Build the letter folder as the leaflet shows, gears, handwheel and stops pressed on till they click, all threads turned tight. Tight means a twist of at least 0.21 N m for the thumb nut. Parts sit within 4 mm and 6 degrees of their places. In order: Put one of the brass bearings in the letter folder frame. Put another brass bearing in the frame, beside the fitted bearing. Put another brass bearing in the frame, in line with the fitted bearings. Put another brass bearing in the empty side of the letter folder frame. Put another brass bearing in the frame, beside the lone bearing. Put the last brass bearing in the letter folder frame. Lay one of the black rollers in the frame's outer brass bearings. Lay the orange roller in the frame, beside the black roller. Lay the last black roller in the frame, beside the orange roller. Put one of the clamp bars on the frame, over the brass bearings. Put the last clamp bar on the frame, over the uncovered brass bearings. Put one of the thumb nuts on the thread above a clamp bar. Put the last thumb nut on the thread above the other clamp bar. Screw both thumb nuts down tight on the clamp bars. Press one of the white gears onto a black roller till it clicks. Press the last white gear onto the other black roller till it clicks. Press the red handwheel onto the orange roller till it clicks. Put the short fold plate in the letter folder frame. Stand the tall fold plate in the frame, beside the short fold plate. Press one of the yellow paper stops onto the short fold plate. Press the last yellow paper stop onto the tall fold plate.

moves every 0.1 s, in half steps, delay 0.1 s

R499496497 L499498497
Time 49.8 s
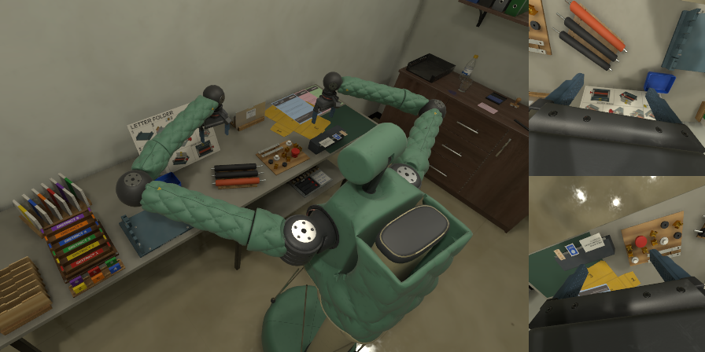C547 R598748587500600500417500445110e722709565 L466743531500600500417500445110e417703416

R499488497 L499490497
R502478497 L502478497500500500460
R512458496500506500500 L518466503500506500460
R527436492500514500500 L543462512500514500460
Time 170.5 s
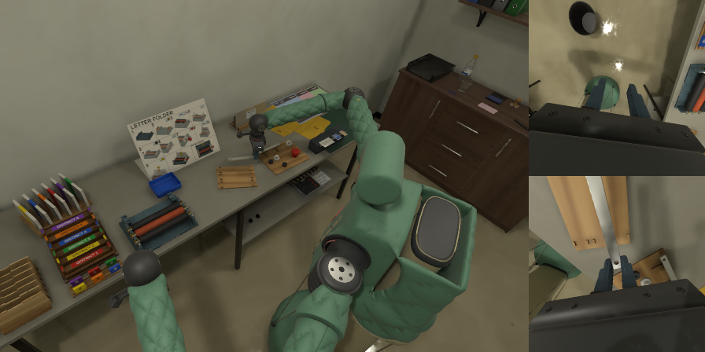C547 R510789547500600500480500598015e626718594 L444740340501600499460501592038e507717235

R409486393500526500500e358502484
R408486390501526503500e356502476
R410488394501526503500e360500467
R408488390499528502500e354500458
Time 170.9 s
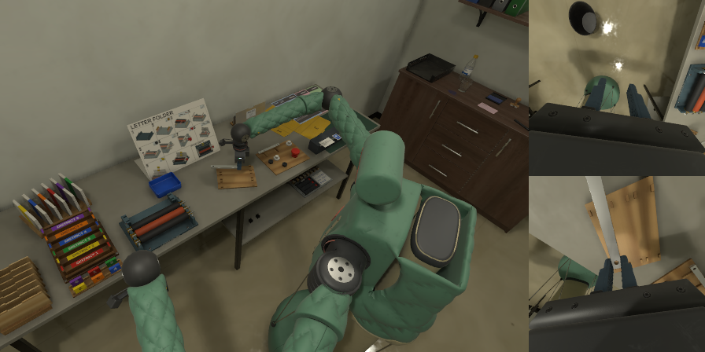C547 R488786522500600501501499600015e598717590 L444740340501600499460501592038e507716235

R408488390499528502500e359502451
R408486390499526502500e362502443
R408486390499526502500e365500436 Le488504506
R410486394500526500500
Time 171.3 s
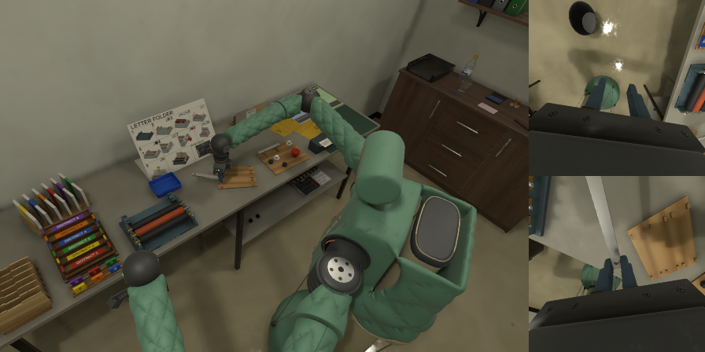C547 R468784499500600500521500598015e570717579 L444741340501600499460501592038e507716235

R410486391502528501500
R410486394501528503500
R410488391499526502500
R410486394499526502500e391502405
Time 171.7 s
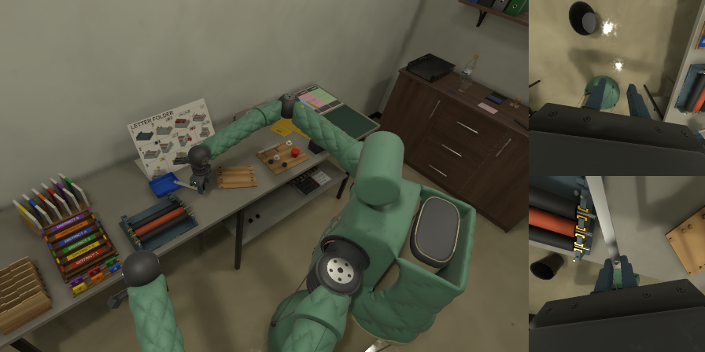C547 R449782477501600500539500592015e546717563 L444740340501600499460501592038e507717235

R410486394501526503500e395500398
R409486393501528503500e398502391
R410488391501526503500e403504384 Le491502506
R410486394501526503500
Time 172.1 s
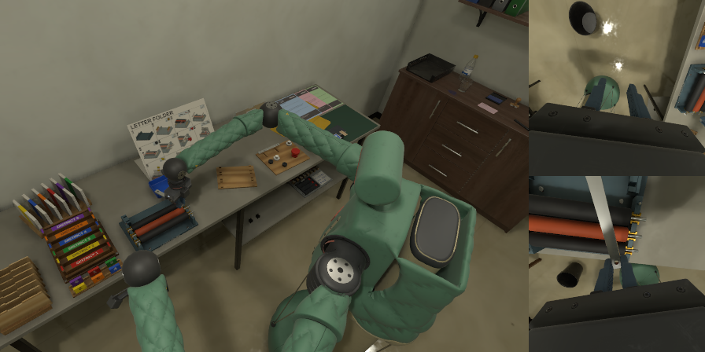C547 R432780457501600500554500584015e526716542 L444740340501600499460501592038e507716235

R409488393499526502500
R407486395499528502500
R412498395501528503500
R415512398501526503500
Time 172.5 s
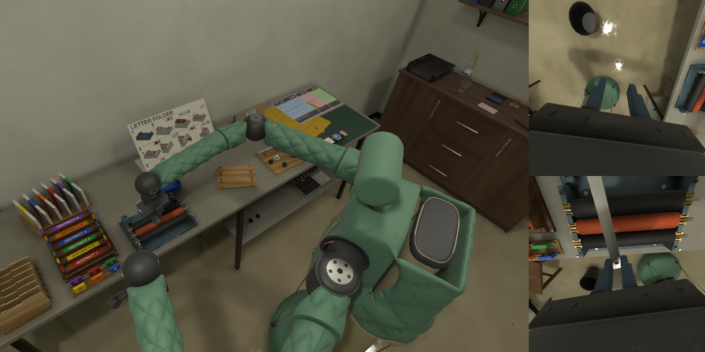C547 R410780432501600500571499570015e510716516 L444740340501600499460501592038e506717236

R432538422501518503500
R454558447501512503500
R477558477499508502500
R493540495
